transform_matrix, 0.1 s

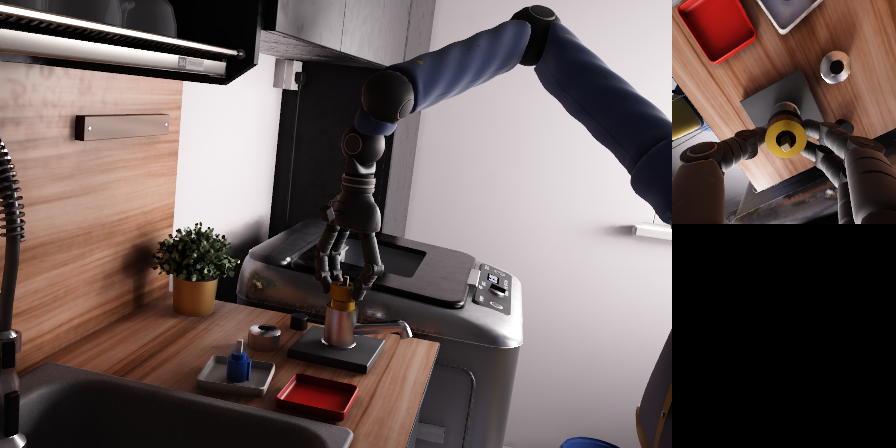R 676 -252 133, 0 0 -100, 85 -52 0, 40, tips 0 -31 176, 15 31 178, -15 31 178. Camera 400 975 490, 24 -95 -19, -96 -26 11
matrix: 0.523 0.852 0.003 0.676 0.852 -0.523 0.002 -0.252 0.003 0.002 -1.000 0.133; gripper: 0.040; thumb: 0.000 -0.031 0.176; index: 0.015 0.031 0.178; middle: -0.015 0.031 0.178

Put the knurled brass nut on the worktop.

matrix: 0.525 0.851 0.003 0.676 0.851 -0.525 0.002 -0.252 0.003 0.001 -1.000 0.141; gripper: 0.025; thumb: 0.000 0.003 0.162; index: 0.015 0.004 0.169; middle: -0.015 0.004 0.169
